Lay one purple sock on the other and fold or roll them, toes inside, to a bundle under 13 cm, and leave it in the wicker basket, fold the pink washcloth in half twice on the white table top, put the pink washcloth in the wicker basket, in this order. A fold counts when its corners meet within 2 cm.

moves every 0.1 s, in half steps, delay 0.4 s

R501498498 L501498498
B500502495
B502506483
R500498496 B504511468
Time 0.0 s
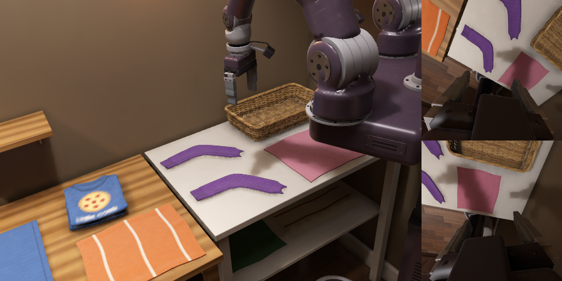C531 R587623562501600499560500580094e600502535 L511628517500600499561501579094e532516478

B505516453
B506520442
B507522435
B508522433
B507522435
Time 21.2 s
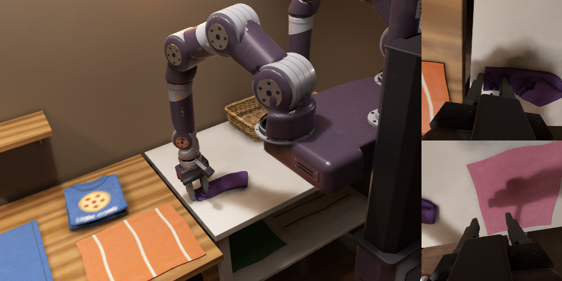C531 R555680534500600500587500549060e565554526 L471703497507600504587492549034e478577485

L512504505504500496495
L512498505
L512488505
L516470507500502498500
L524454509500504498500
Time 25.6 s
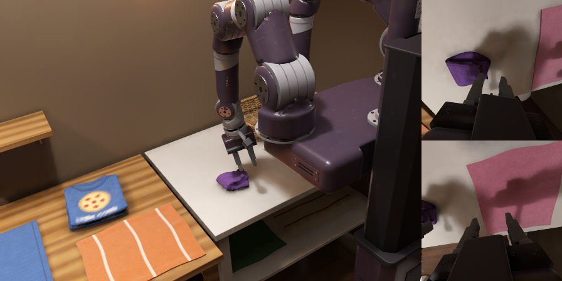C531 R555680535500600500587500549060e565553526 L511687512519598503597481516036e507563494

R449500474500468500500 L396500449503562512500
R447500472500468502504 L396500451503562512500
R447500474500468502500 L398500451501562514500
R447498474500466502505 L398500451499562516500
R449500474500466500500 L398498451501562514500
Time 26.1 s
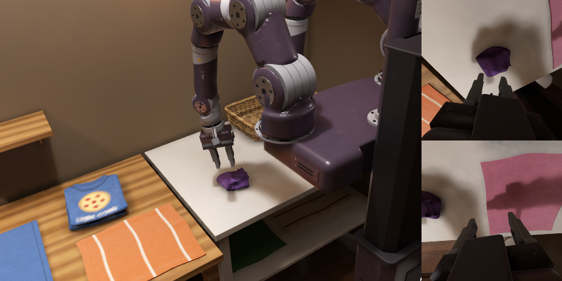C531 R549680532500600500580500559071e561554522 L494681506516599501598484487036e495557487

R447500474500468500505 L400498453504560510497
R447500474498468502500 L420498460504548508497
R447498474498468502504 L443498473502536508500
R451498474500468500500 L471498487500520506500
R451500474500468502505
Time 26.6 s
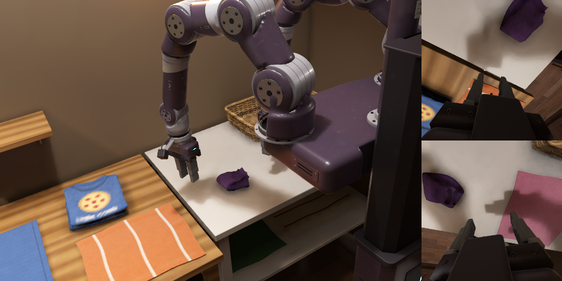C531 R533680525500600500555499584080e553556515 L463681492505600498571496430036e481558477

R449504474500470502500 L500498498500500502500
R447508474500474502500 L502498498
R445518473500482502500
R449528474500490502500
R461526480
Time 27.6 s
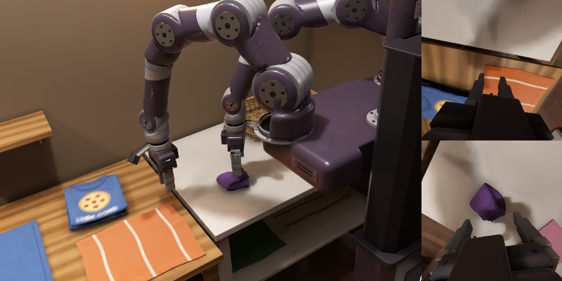C531 R504687511500600500512500599094e541570503 L450681486500600500550500413033e476560471

hold
hold
R500498500
hold
hold
R502498498
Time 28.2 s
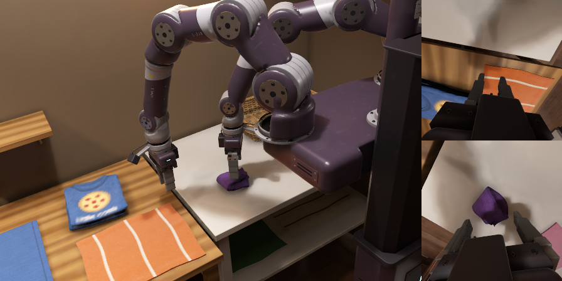C531 R502688510500600500513500599094e540572502 L450681486500600500550500413033e476560471

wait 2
R502502500500494500500
R500510500500486500500
R498518500500478500500
R496522500500470500500
R496526500500468500500
R496530500500470500500
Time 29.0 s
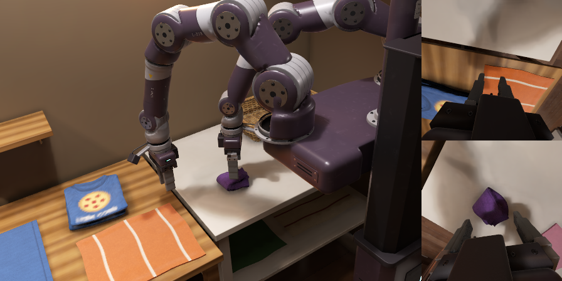C531 R502688510500600500511500599094e540572502 L450681486500600500550500413033e476560471

R496536500502478502500
R500538498502488502500
R502532498
R500522500
R500510500
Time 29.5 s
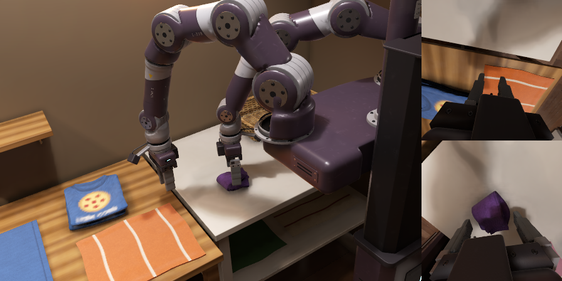C531 R500695510501600499485501599094e539580502 L450681486500600500550500413033e476560471

hold
hold
R504498500500500500460
R504498500500500500460
R502498500500500500460
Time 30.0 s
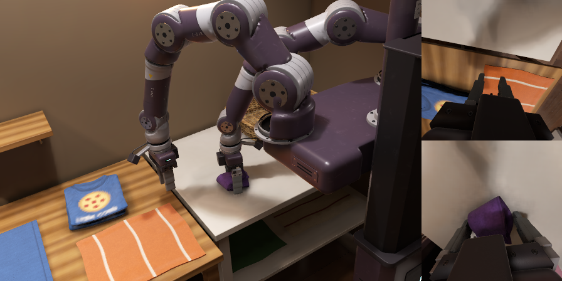C531 R500703510500600500479500598094e538587502 L450681486500600500550500413033e476560471

R502498498500500500490
R502498498500500500490
R502498500500500500490
R502498500500500500490
R502498500500500502490
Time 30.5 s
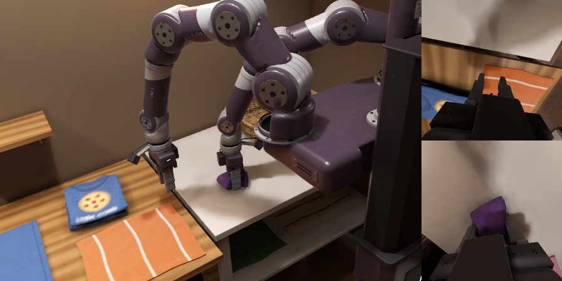C531 R500703510500600500479500598054e538587502 L450681486500600500550500413033e476560471

R502498498500500502490
R502498498500500500490
R502498500500500500490
R502498500500500500490
R504498500500500500490
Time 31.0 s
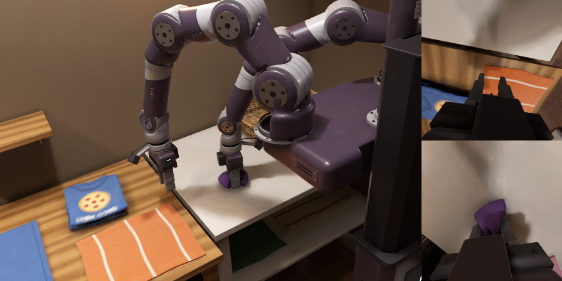C531 R500703510500600500479500598035e538587502 L450681486500600500550500413033e476560471

R504498498500500500491
R502500498500500500492
R502500498500500500492
R502498500500500500492
R502490500500500500493
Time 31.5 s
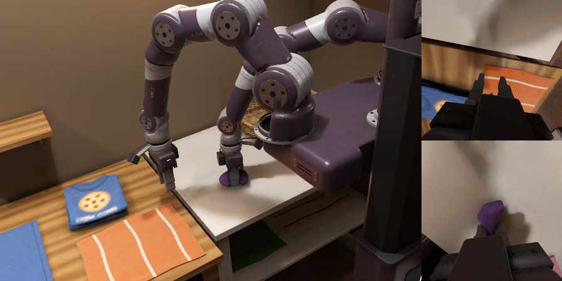C531 R500703510500600500479500598015e538587502 L450681486500600500550500413033e476560471

R504478502
R506456506500502500500
R507436516500506500500
R511422529500512500500
R514416541500516500500
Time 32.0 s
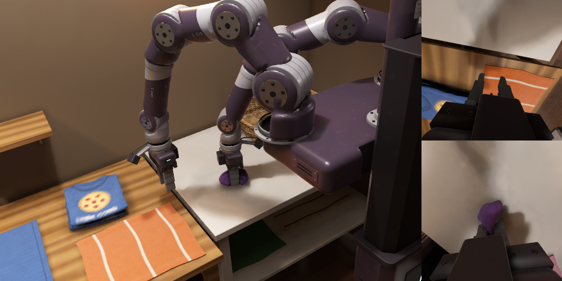C531 R500702510500600500479500598015e538586502 L450681486500600500550500413033e476560471

R518424549500520500500
R519438555500524500500
R519456559500528500500
R521470561500532502500
R521480561502536502500
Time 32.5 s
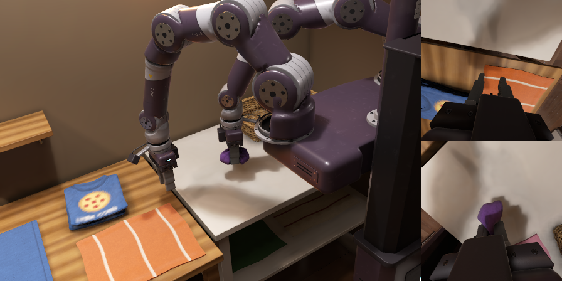C531 R502683518499600500488500599014e541570506 L450681486500600500550500413033e476560471

R521484561502536502500
R521484563502536502500
R521484563500536502500
R521484563500534502500
R521486565502534502500
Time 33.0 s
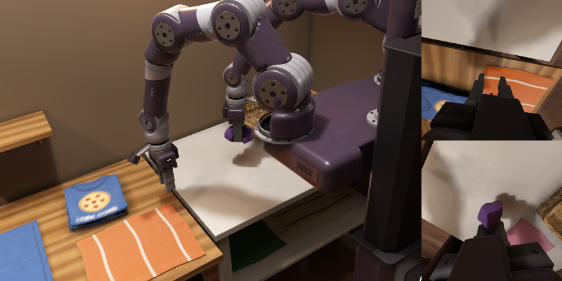C531 R507674534497600501517500599014e547561515 L450681486500600500550500413033e476560471

R525490569502536502500
R526496577502536502500
R528502587502536502500
R530508591502536502500
R530510593502534502500
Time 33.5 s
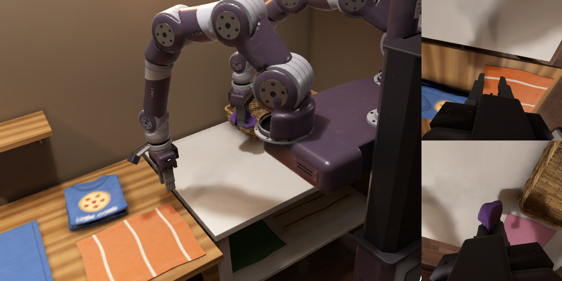C531 R512671550496600502545500589014e552559524 L450681486500600500550500413033e476560471

R530508593502534502500
R530508589502534502500
R528508581502530502500
R521506561502522502500
R514502539502516502500
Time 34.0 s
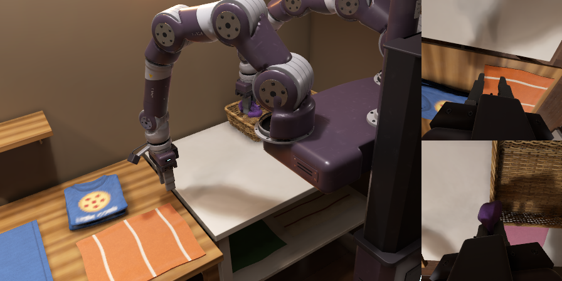C531 R520672576496600504574501567013e558566537 L450681486500600500550500413033e476560471

R505500518
hold
hold
hold
hold
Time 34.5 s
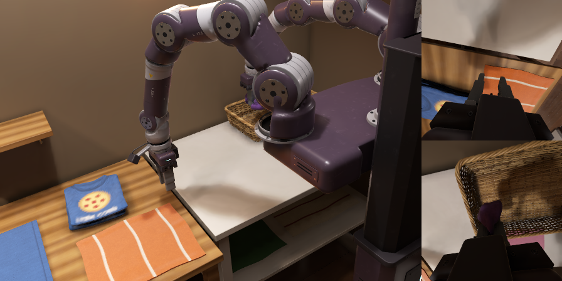C531 R525674593495600505587501550013e563575546 L450681486500600500550500413033e476560471

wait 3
R504516502500502500500
R506540506
R508566510
R507580512
R506578510
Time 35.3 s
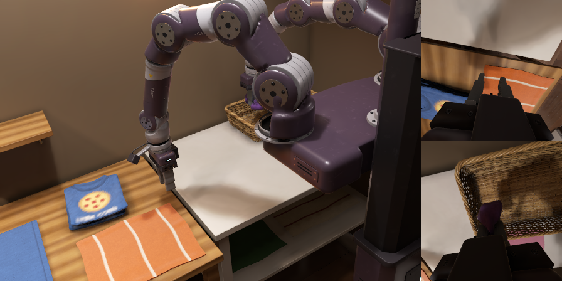C531 R525674593495600506587501550013e563575546 L450681486500600500550500413033e476560471

R504568504
R502550500
R502532500504500502532
R502516498
hold
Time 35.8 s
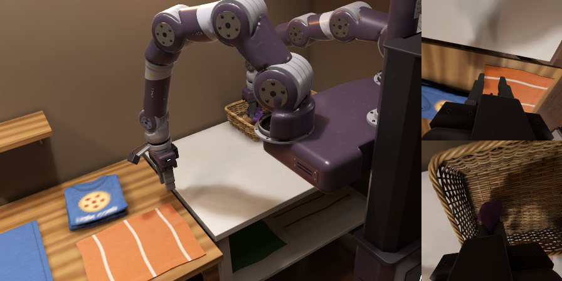C531 R526692596496600505587501549013e564594548 L450681486500600500550500413033e476560471

hold
R502496498500500500519
R502490498
R502480498
R502458498
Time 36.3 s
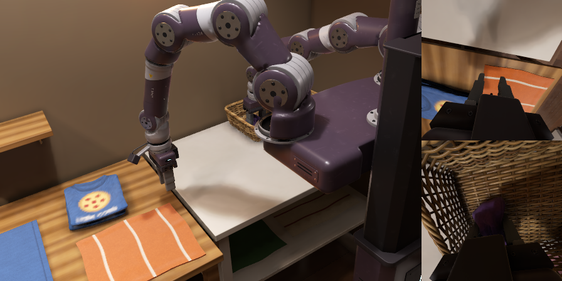C531 R526700596495600507587501549045e564603547 L450681486500600500550500413033e476560471

R504438498
R504422498
R504416498
R502428498
R502448498
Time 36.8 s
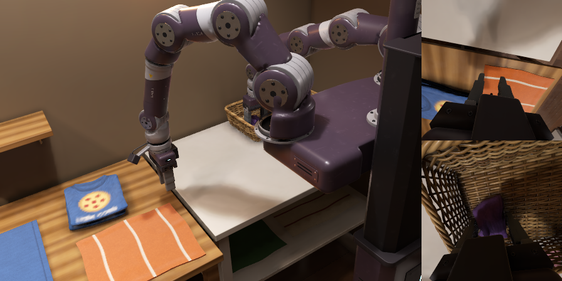C531 R526696596495600507587501549064e564598548 L450681486500600500550500413033e476560471

R502472498
hold
R504498498
hold
R506498498500500500497 L506498500
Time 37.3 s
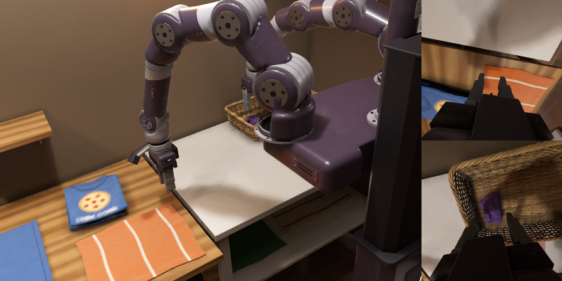C531 R526677596495600507587501549064e564579548 L450681486500600500550500413033e476560471

R517498489500492500497 L522496503
R531498479500484498493 L542496510
R556496465500470498500 L575494517
R578498450500458496493 L605494525
R593498440500452494500 L621492528
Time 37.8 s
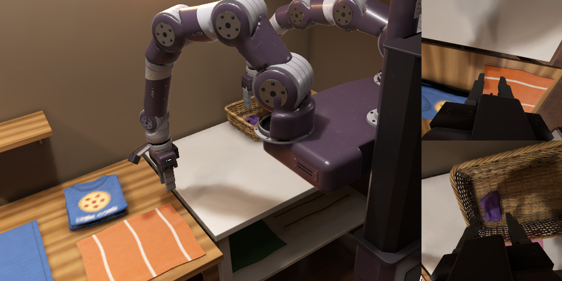C531 R526676596495600507587501550061e564578548 L450681486500600500550500413033e476560471

R597498434500448494492 L629492530
R597500434500446494500 L631494530
R597502434498446492495 L633494530e586490538
R599502434498446492500 L631496530e595496526
R599504435498446494500 L633500532e599502525
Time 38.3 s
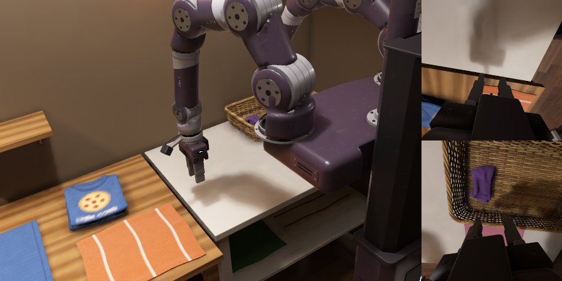C531 R545676583496600506564498577039e570564546 L475680492499600500550500413033e487555478

R597508434498446494500e524488499 L633502530e601506517
R599512433496446494500 L633504530e599508515
R597514434496446496500 L633508532
R597516436498446496500 L633508530
R597516434498446498500e571512489 L631508528
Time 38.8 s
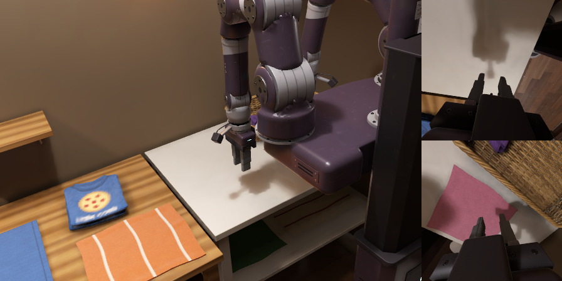C531 R571677566498600504517497598034e582554543 L510679501499600499550500413033e512553487

R593516436498450496500e568514499 L627510524
R581526442498460496500 L608522511500498494500
R565538445500470496500 L584536496
R544550450500484498500 L557548481
R530554457500494498500 L535554470
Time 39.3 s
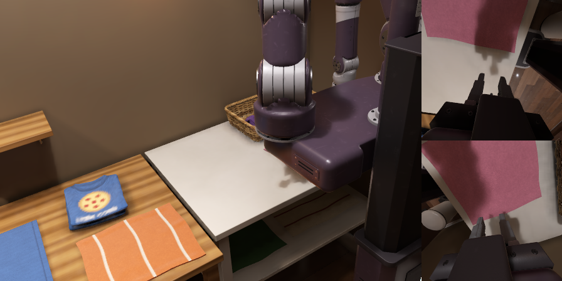C531 R597681547499600501467499594034e596553544 L545682509498600500550501413033e539556491

R517544469 L519544471
R511528478 L511528480
R505512488 L506512490
hold
hold
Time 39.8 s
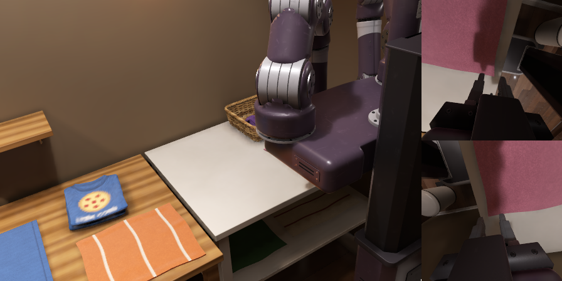C531 R611693534499600500449500586034e610565547 L562693505500600499551499414033e555566492

hold
hold
hold
R498500496 L498498496
hold
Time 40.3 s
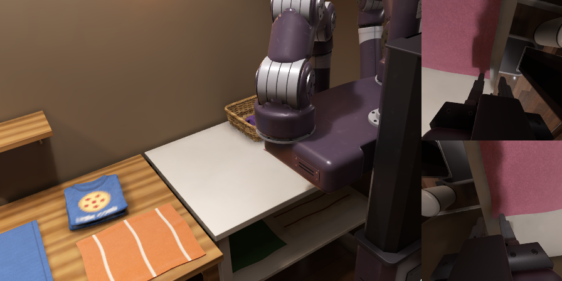C531 R612696533500600500449500586034e611570548 L564696504500600499551499414033e557570491

R498498498
hold
hold
R498506498 L498506500
R498514500 L498516500502500502500
R496522502 L498526500
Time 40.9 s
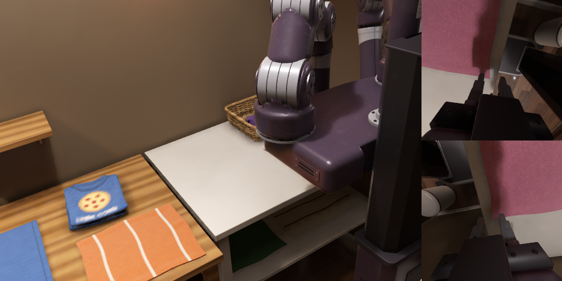C531 R611696532500600500450500586034e611570548 L563696504501600499551499414033e556570491

R496530504 L498530500
R496526502 L496526502
R496516500 L496518500
R496510502e498512504 L496510502e490514492
R494510506500500500489e498510506 L494510506500502500490e490512494
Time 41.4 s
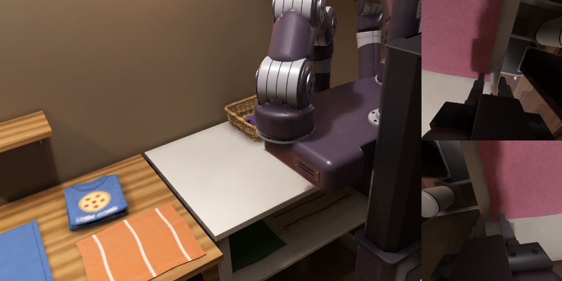C531 R611700533500600500450500586034e610573549 L563700504500600500551500414033e557573493

R492510510e496510506 L492508508e492510504
R492510508496500498488 L492510510496500500488
R492510510 L492510510
R494510508498500500493 L492508506498500500494
R494510510500500500493 L492508506500500500494
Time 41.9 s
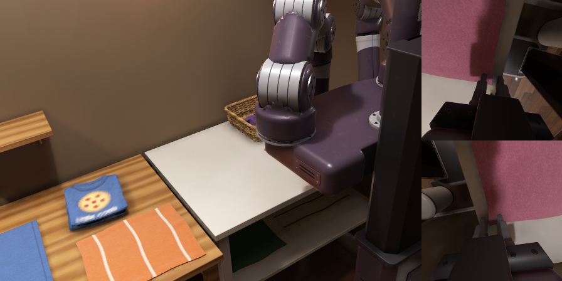C531 R610702534499600502450498587022e610577550 L563702505500600501550501413022e556577492

L494508504
R496502502 L496502502
R498492498 L498492498
R502472492 L500472492
R505450486 L505450488
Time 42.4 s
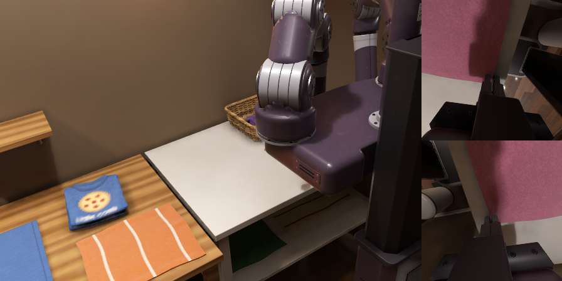C531 R609702536499600501450499587004e608576550 L561702507500600501550501413007e555577493

R505430486 L505432486
R504422490 L503424488
R496430504 L496430504
R485444523 L485444523498500500500
R472466547498500500500 L472468547
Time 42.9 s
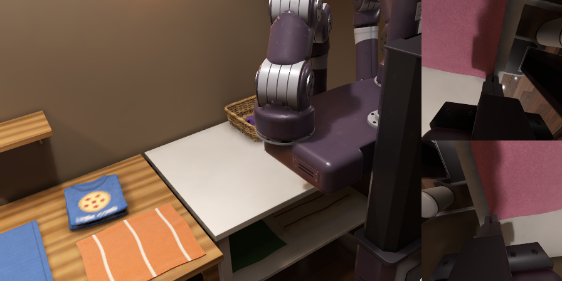C531 R609694535500600500450499586004e608570549 L562694506500600500550500414003e555571491

R461488566 L461490566
R456508576 L456508576
R456522578e468524535 L456520578
R461530574e468534547 L459530574
R463536568 L459536570
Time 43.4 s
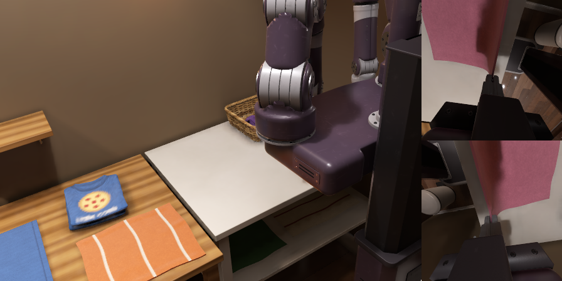C531 R607680540500600500450499586004e606553544 L559681511500600500550500413003e550557489

R465536560 L463536562
R470530551 L470532553
R478522537 L478524537
R487512521 L485514523
R494504510 L494506510
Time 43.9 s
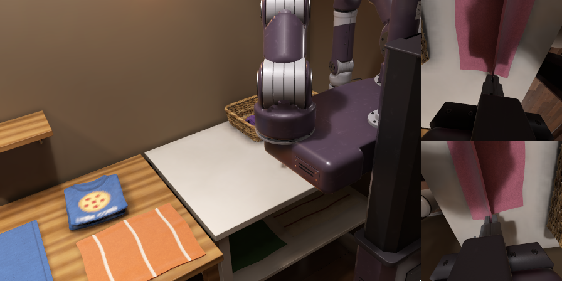C531 R595688563500600499450501587004e597560552 L547688534500600499550499414003e542567501

hold
hold
hold
R496502506 L496502504
R489508516 L491508512
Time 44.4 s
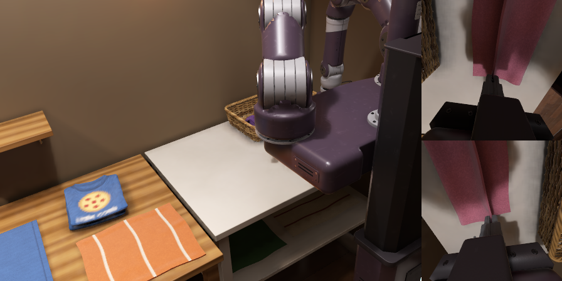C531 R591693570500600500450500586004e594567555 L543693541500600499550499414003e538575505

R483514525 L485514519
R478518533 L483518523
R478520533 L483522523
R483520527 L485522521
R489518516 L489516516
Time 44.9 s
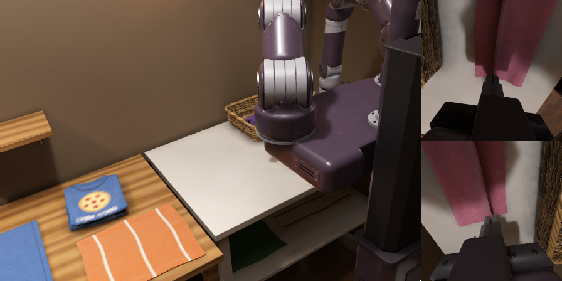C531 R589694573500600500450500586004e594568556 L542695543500600500550500414003e538577506

R494512510502500500510 L494512508502500500510
hold
hold
L500498498
R498498498500500500506 L498498500500500500507
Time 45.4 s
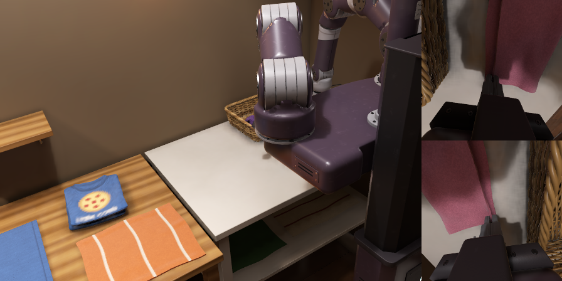C531 R585700580500600500450500586005e591576558 L538700549500600500550500414004e535585509

R496492502 L498492502
R496482504 L496482504
R498466502 L498468500
R498456496500502500509 L498458494
R493460486500510500500 L491464488
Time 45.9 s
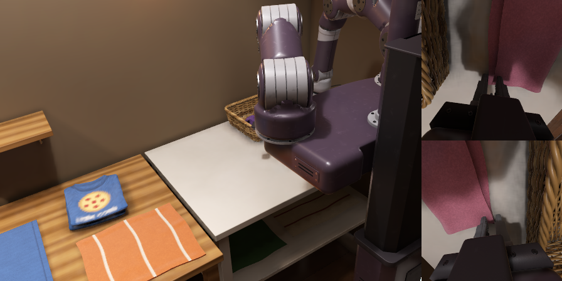C531 R585701581500600500450500586020e591577558 L538701550500600500550500414020e535586509

R481470477500522502511 L479476479
R462472464502538502500 L462480462
R448472452502554502500 L444478449
R439480443502564500500 L433478441e459466470
R435492441502570500500 L431482439
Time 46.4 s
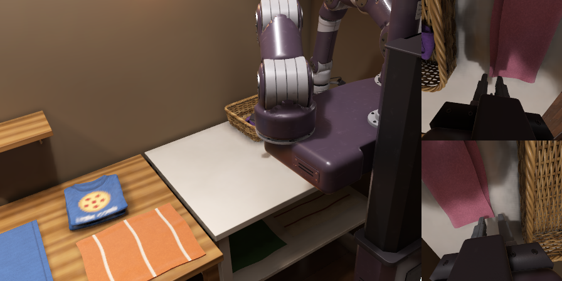C531 R583692580500600500455500589039e591569556 L536693549500600500550500414020e534578508

R433498441504572498500 L429484441
R435502439504570496500 L429486441
R433500441504572498500 L429486439
R435500439504572500500 L429486439
R437504441504566500500 L431484441
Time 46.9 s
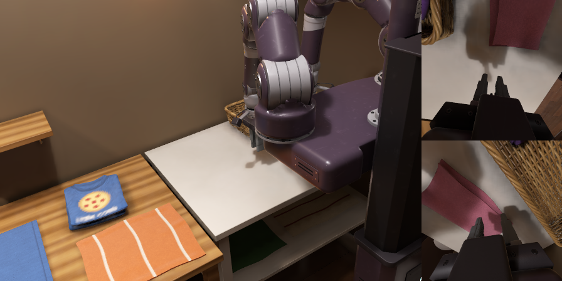C531 R568687567501600503509497599040e579562548 L520687535501600500550500414020e525569502

R437510443502560500500e462522448 L433484443e475488487
R440520445502550502500 L436488445
R448526452502538502500 L442488451
R462522462500526502500 L456488464500500502500
R475514477500516502500 L473494477
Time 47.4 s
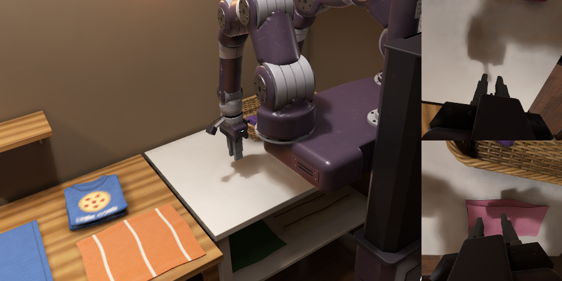C531 R550688551507600506568490573040e565565532 L501683519501600500550500414020e511562494

R488506489500508502500 L489496487
R498502496
hold
hold
hold
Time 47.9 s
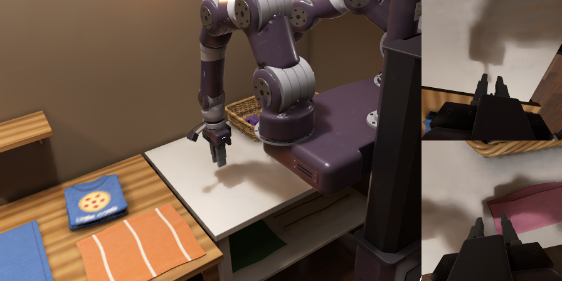C531 R539693542509599506585489552040e558572523 L489681510500600501550500414020e502558487

hold
R504498498
hold
R504500500 L504498500
hold
hold
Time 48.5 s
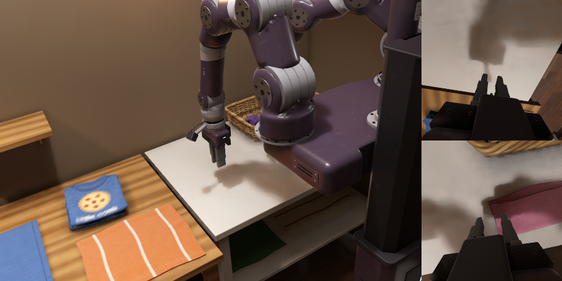C531 R539694542508599506585490551040e557572523 L489681509500600500550500414020e502558487

hold
R510506498500498500500
R518516497500496500500
R518528497500494500500
R514536499
R510532500500498500500
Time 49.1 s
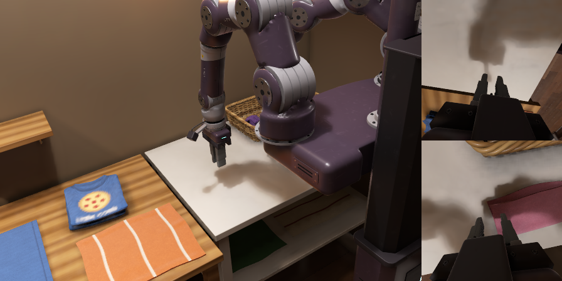C531 R539694542508599506585490551040e557572523 L489681510500600500550500414020e502558487

R504522500
R506510502
R510506502500500500487
R512508505500500498500
R512506507502500498485
